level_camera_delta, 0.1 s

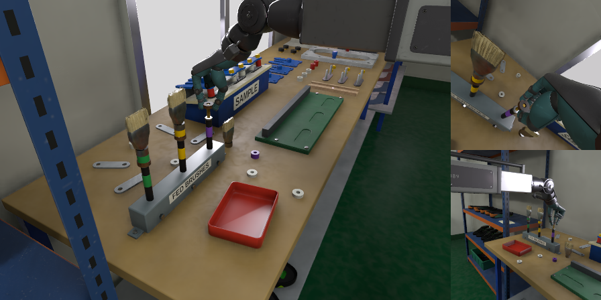R -39 307 693, 0 100 -1, -87 0 49, 16, tips 14 32 122, 23 63 123, 5 63 123, -8 29 64, -17 31 56. Camera 480, 0 53 85, 100 0 0

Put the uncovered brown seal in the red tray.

R500489499500500500485t504525489i498484496m500489495r500500499l501500500
